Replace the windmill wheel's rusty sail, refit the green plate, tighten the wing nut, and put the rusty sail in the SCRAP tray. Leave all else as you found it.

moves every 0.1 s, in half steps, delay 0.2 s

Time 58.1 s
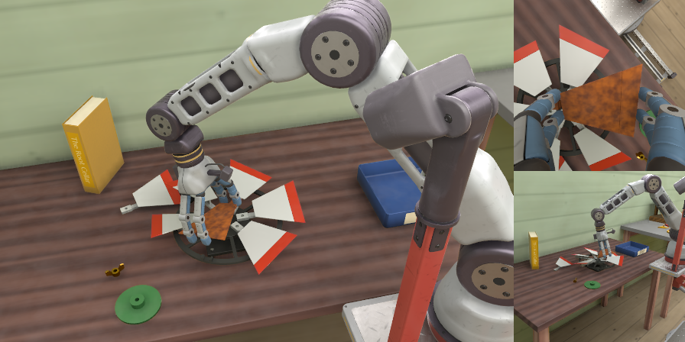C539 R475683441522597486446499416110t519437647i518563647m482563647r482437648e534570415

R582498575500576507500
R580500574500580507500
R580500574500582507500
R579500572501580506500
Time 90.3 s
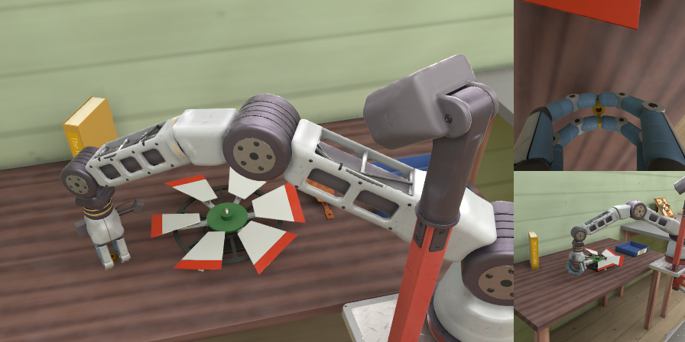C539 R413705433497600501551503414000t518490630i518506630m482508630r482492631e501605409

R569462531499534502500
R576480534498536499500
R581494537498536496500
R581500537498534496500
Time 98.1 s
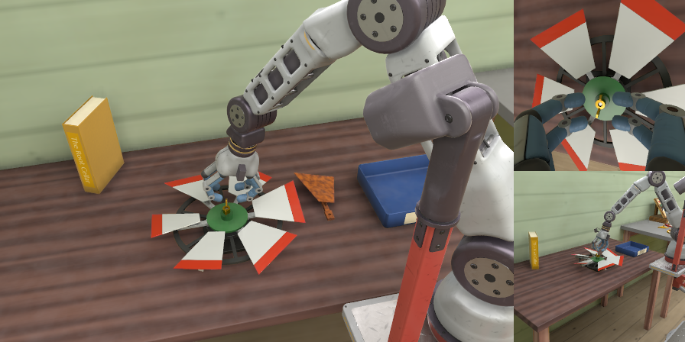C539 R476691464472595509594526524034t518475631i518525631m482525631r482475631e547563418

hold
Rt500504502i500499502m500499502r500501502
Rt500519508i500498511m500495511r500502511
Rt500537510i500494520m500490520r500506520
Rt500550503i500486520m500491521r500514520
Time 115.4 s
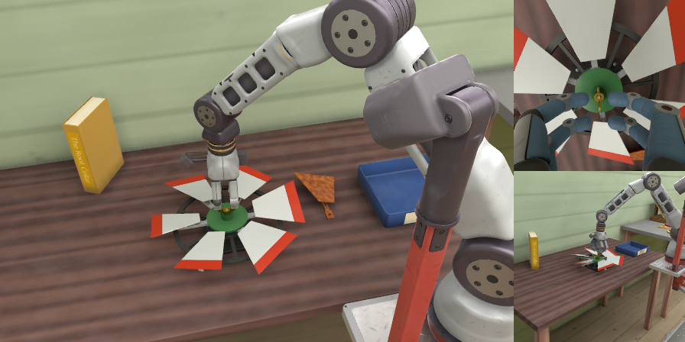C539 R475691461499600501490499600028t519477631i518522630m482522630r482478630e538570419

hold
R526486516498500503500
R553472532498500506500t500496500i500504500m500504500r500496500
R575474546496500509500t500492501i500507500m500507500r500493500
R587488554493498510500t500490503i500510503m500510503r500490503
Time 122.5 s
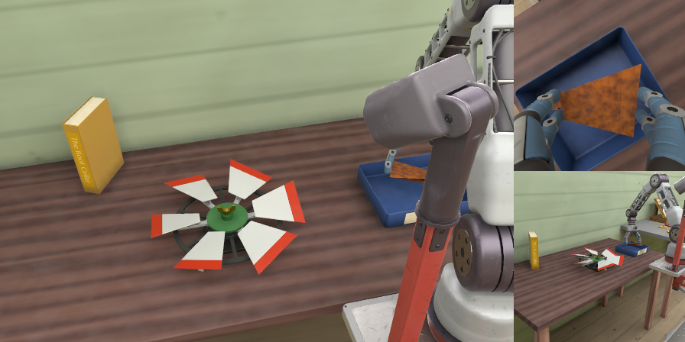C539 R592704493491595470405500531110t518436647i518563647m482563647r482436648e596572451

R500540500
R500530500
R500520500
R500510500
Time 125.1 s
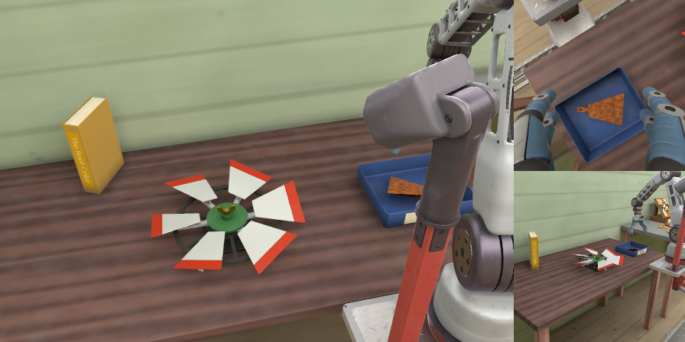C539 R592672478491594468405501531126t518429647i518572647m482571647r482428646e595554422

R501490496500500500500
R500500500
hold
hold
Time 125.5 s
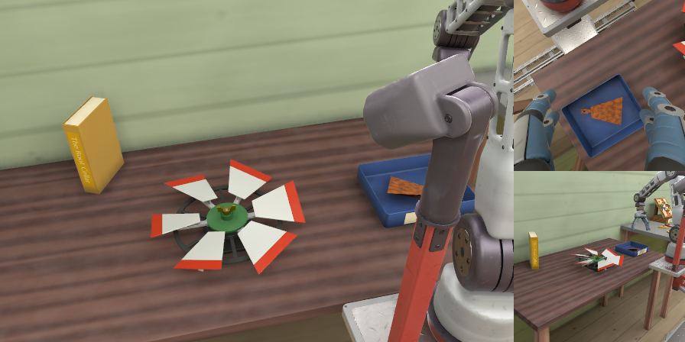C539 R593667475490595469405500531126t518429647i518572647m482571647r482428646e595552417

hold
hold
hold
hold
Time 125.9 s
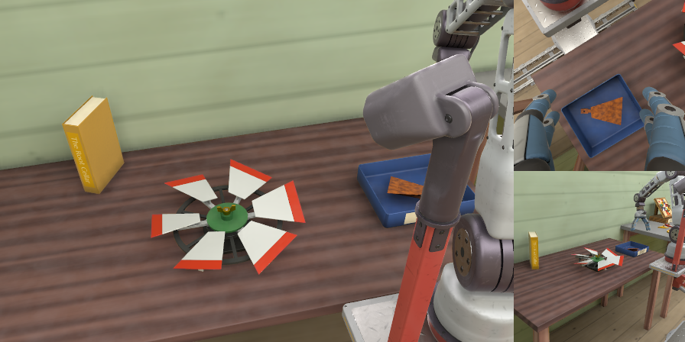C539 R593667475490595469405500531126t518429647i518572647m482571647r482428646e595552417

hold
hold
hold
hold
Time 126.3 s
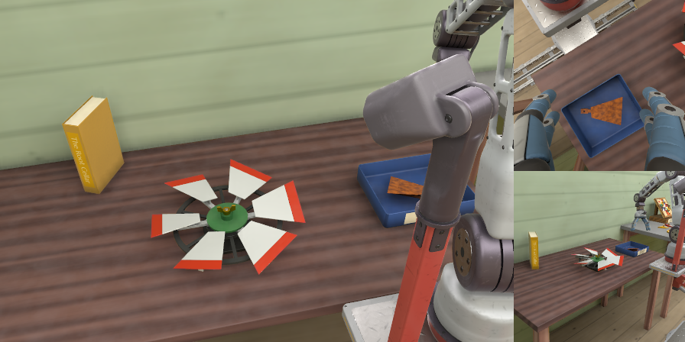C539 R593667475490595469405500531126t518429647i518572647m482571647r482428646e595552418

done
